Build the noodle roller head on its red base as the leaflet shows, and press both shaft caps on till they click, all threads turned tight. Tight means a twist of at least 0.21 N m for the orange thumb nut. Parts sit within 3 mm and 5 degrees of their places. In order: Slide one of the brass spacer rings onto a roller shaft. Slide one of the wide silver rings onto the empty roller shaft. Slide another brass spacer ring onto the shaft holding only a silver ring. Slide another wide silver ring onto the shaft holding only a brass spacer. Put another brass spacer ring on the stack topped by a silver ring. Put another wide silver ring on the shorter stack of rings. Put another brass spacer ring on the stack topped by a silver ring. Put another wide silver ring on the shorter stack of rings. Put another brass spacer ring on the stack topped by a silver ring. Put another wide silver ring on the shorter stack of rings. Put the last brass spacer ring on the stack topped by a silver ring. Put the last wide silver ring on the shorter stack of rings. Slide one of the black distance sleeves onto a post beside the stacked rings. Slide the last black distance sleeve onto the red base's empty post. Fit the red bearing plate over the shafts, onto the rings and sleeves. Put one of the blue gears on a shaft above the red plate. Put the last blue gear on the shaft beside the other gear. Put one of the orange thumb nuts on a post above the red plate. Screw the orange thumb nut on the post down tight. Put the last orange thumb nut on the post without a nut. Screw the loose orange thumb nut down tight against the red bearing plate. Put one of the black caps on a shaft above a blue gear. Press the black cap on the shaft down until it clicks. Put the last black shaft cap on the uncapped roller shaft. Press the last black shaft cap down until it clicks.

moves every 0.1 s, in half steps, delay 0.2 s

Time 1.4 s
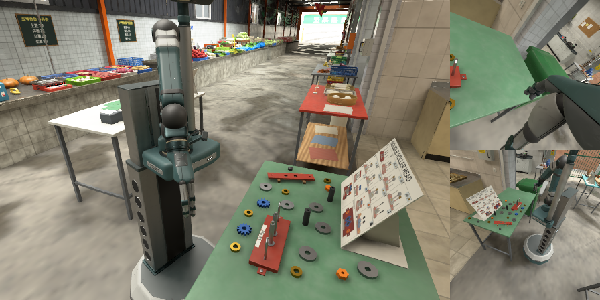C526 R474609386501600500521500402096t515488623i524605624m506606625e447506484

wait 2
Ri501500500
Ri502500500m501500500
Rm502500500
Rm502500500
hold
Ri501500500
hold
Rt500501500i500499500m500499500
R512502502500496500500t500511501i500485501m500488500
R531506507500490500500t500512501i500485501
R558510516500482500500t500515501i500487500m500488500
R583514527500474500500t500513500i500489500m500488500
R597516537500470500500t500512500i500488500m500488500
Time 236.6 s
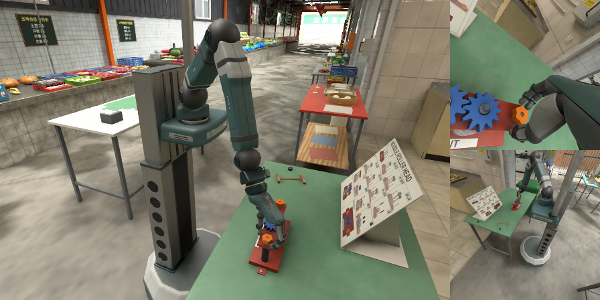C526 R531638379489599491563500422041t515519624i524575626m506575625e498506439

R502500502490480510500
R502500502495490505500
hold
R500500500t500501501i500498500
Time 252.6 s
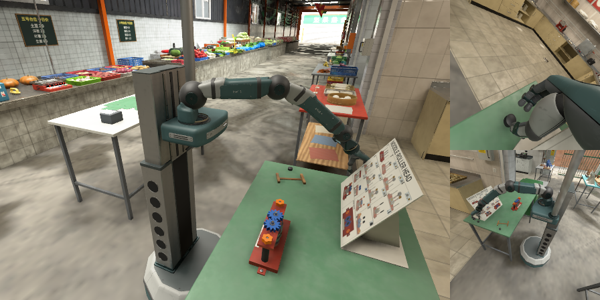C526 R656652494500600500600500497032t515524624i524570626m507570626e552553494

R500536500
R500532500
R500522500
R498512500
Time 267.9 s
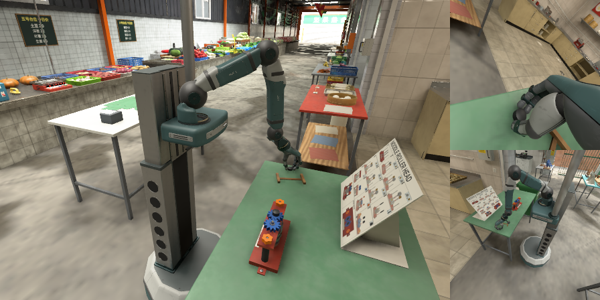C526 R585661523499600500598501518021t515529623i524566625m506566624e541522510

hold
hold
hold
R500480498
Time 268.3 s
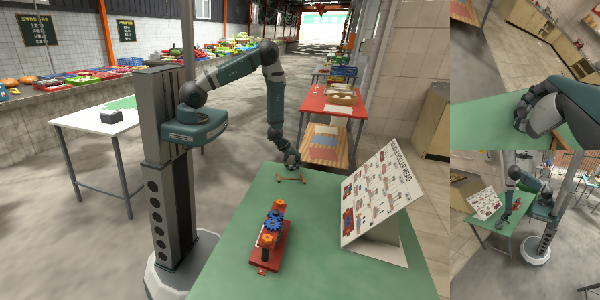C526 R586661523499600500598501518017t515532623i523565625m506565624e541522510

R497456493
R492432478500504500500
R485422457500510500500
R475434431500516500500
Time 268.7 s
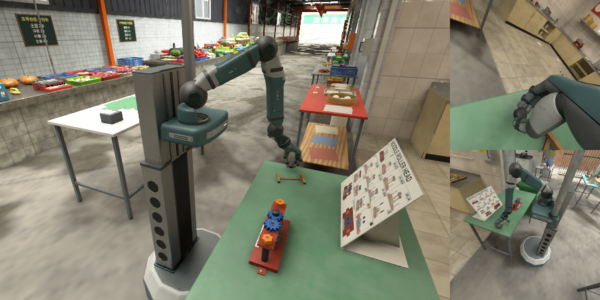C526 R585653521499600500599501517017t515532623i523564625m506564624e537514508

R467454409500520500500
R463472396500524500500
R462482392500526502500
R460486390500528502500
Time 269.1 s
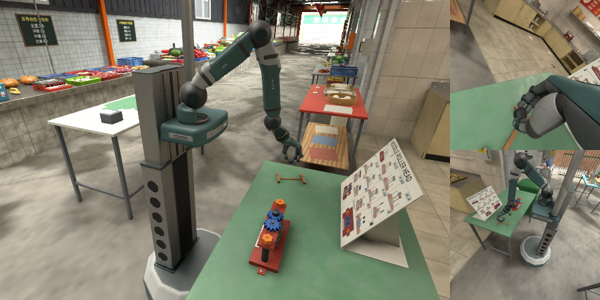C526 R578642504500600501600500503017t515532623i523564625m506564624e530504498

R461486388500530500500
R461486388500530500500
R461486386498530500500
R461486386498532500500
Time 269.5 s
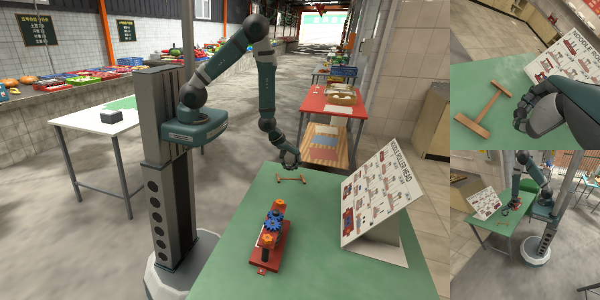C526 R570639482500600501598501481017t515532623i523564625m506564624e525500486

R459486385500532502500
R459484385500532502500
R459484385498532500500
R459486385498532500500t501509498i500495499m500494498
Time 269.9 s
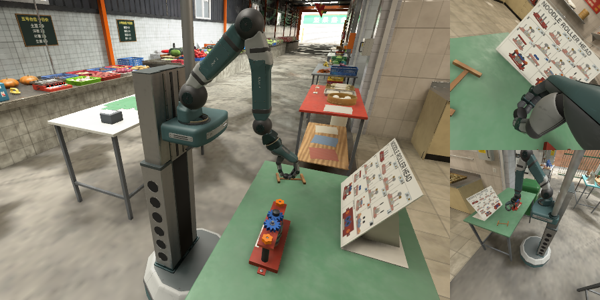C526 R562636459499600501591501459017t515532623i523564625m506564624e518497474

R457486385500532500500
R457484385500532502500
R457484385498530500500
R457486387498528500500
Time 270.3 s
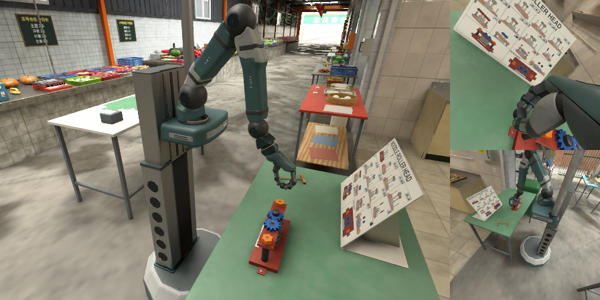C526 R554632437500600502579501439017t516532624i524564625m507564624e510495465

R457486387498528502500
R455484385500526502500
R457486387500526502500
R461488398498522500500
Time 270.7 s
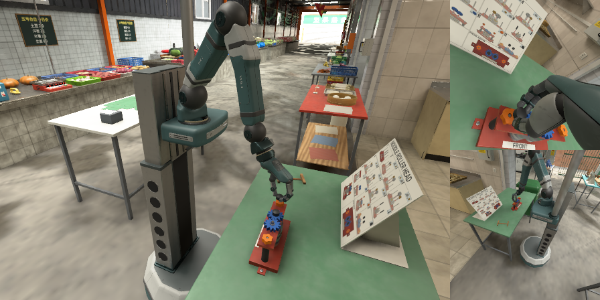C526 R545629414500600501566501425017t516532624i524564625m507564624e502494457

R464494413498518500500
R474506441498512500500
R485520469
R492518486
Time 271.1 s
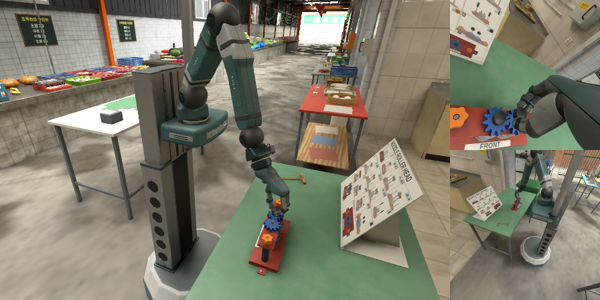C526 R539628397500600501555501417017t516532624i524564625m507564624e498496451

hold
R498500498500500500500
hold
hold
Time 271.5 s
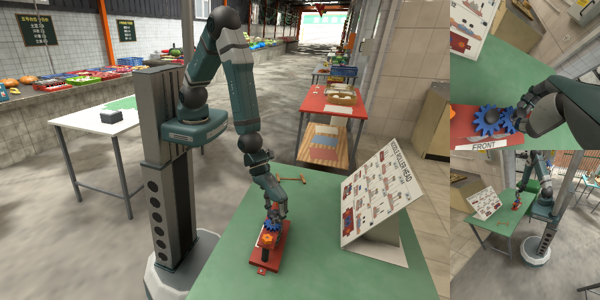C526 R538630395500600501554501416017t516532624i524564625m507564624e498498449

R500510498
R500520498t501508498i499496499m499496499
R500524498t500503500i500499500m500499500
R500520500t500499500i500501500m500501500
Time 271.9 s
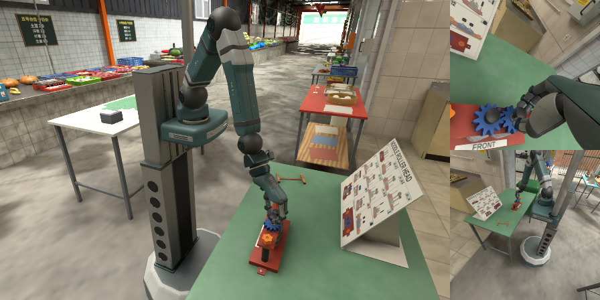C526 R538632395500600501554501416017t516532624i524564625m506564624e499499447

R498512500t500497500i500503500m501503500
Rt500495500i500505500m500505500
Rt500493500i500506500m500507500
Rm500504500
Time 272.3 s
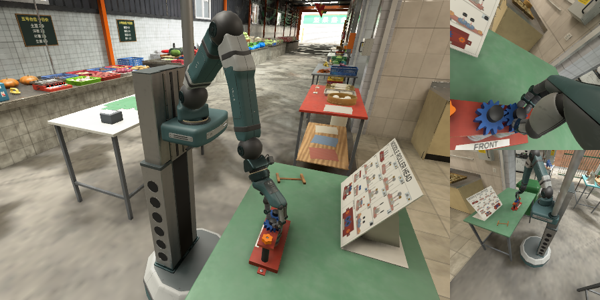C526 R538635395500600501554501416023t515528624i524567625m507567625e500501445

R500498502
R500486500
R502472498
R508472489
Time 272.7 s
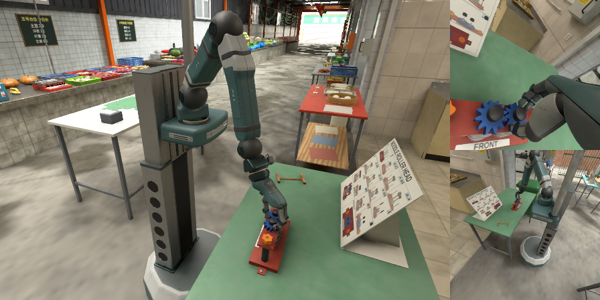C526 R538634395500600501554501416033t515523624i524571625m507571625e500501446

R516482478
R519498473
R516510478
R508518489
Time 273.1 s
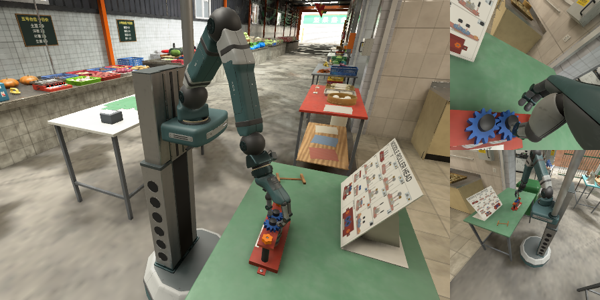C526 R540630392500600501554501416033t515523624i524571625m507571625e499499448

R503520496
R500518498
Rm500501501
R500510500t500502501
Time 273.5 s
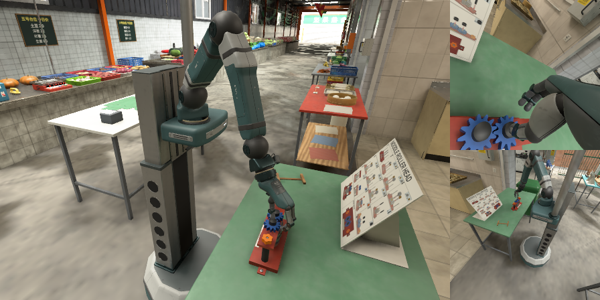C526 R542632390500600501554501416035t515521624i524571625m507571625e500501445

R498498502t500503501
R492494511t500503501
R484494522
R481500525t500500499
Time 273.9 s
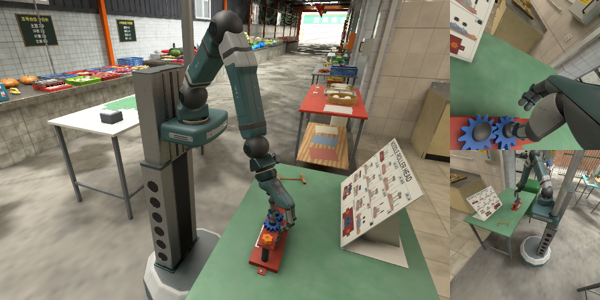C526 R541631391500600501554501416034t515523625i524571625m507572626e500500446

R484510522
R492518513t500499500
R497522504t500499500
R500518502
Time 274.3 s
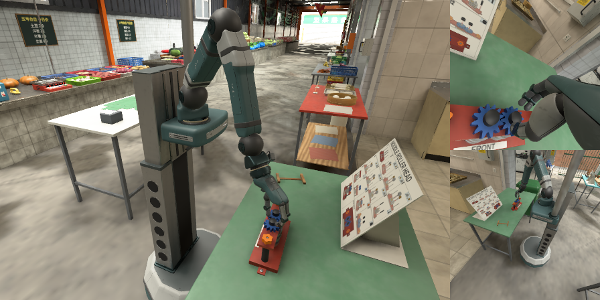C526 R538633395500600501554500416033t515523624i524571625m507572626e499500447

hold
hold
Rt500503500i500498500m500496500
Rt500512500i500489500m500488500
hold
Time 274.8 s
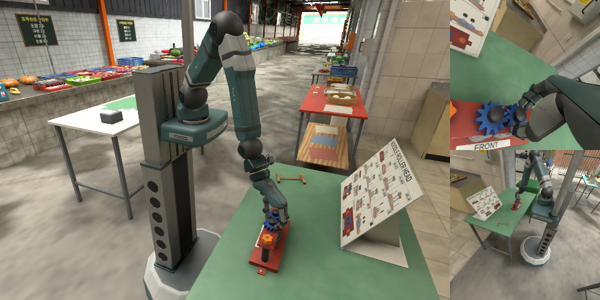C526 R538635395500600501554501416034t515522624i524571625m507572626e500501446

Rt500504500i500495500m500494499
Rt500501500i499499500m499497499
Rt501513496i498494498m499492496
Rt503524491i498489496m499487494
R498500500t503526490i498488496m499486494
Ri498488496m499486494
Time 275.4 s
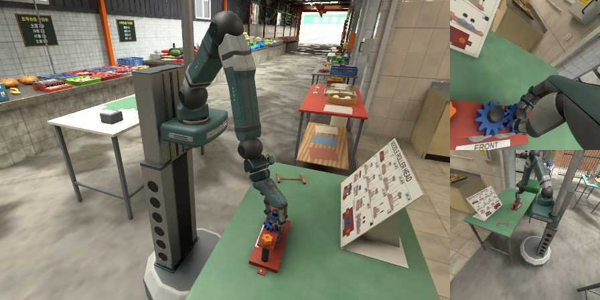C526 R538635395500600501554501416015t515532624i524562625m506562625e500501446

R500496500
R500492498t502522492m500487495
Rt501516494i499491497m500490496
Rt501518494
Rt501520493i498490497m500489495
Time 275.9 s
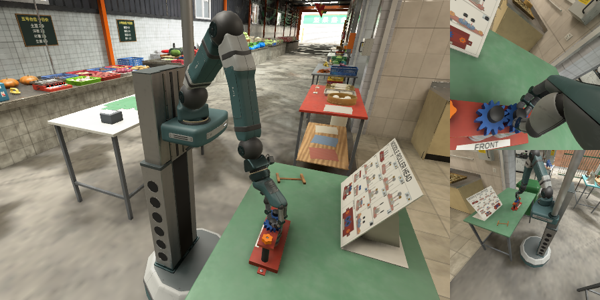C526 R538635395500600501555501416015t515532624i524562625m506562626e500501446

hold
Rt501519493i498491497
R500496500t501519494m500490496
R500500500t501516495i499493498m500492497
Rt500507498i499497499m500496499
Rt500499500i500501500m500501500
Rt500497500i500503500m500503500
Rt500496500i500505500m500505500
Rt500492500i500509500m500510500
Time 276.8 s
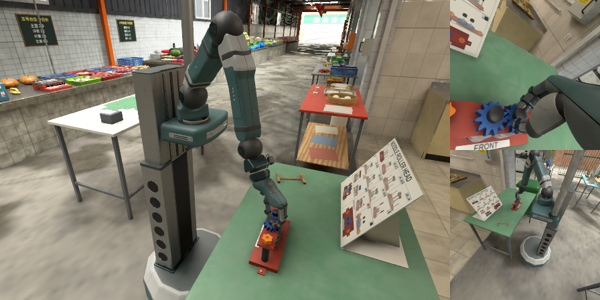C526 R538635395500600501554500416018t515530624i524562625m507562626e500501446

Rt500494500i500507500m500507499
Ri500504500
Rt500499500
hold
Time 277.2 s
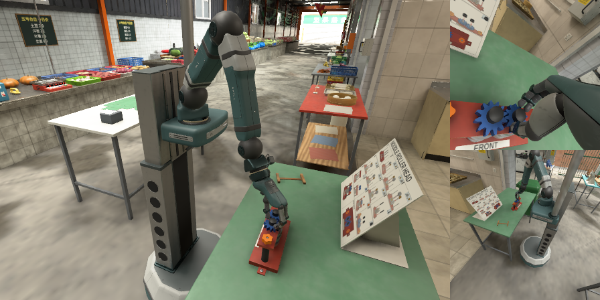C526 R538635395500600501554501416034t515522624i524571625m507571625e500501446

hold
R498484502
R497464504t500497500i500504500m500504500
R494442509t500486500i500514500m500514500
R489428516t500487500
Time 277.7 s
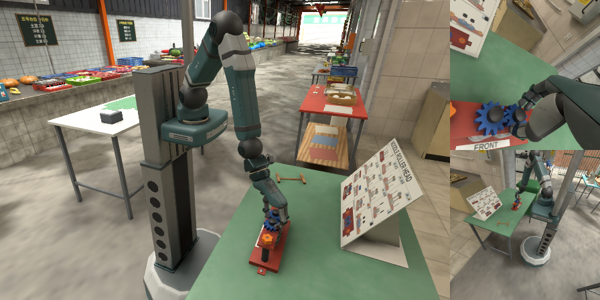C526 R538633395500600501554501416035t515522624i524571625m507572625e499499448

R481426525
R476432532
R479448529
R486466520
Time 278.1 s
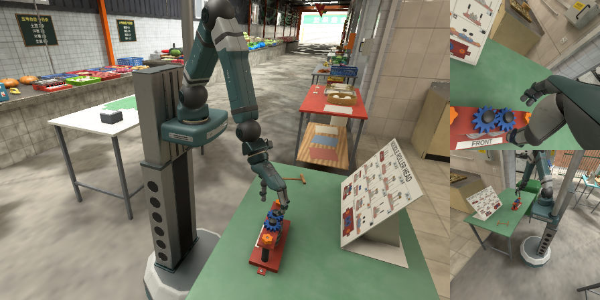C526 R535618399500600500554500416061t515509624i524585625m507585625e491488460

R492482511
hold
hold
hold
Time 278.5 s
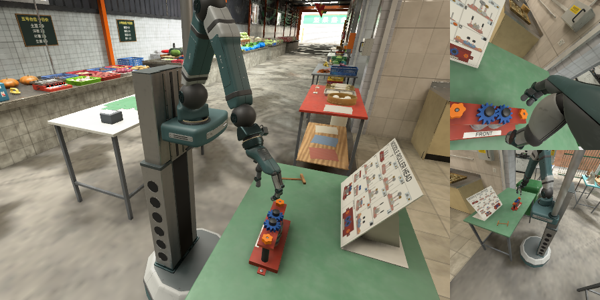C526 R532612403500600500554500416062t515508624i524585625m507586625e487485465

hold
hold
hold
hold
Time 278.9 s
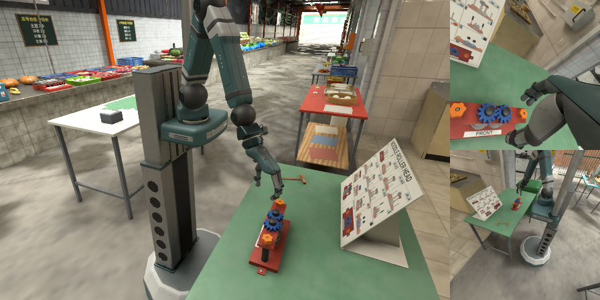C526 R532612403500600501554501416062t515508624i524585625m507586625e487485465

hold
hold
hold
hold
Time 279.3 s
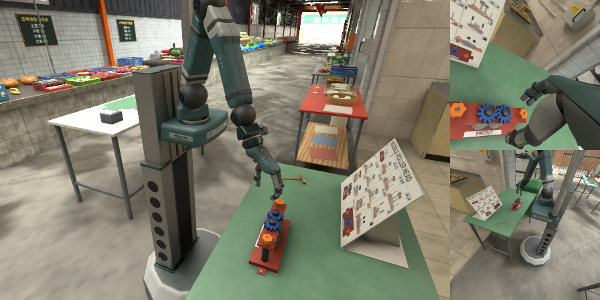C526 R532612403500600501554501416062t515508624i524585625m507586625e487485465

done
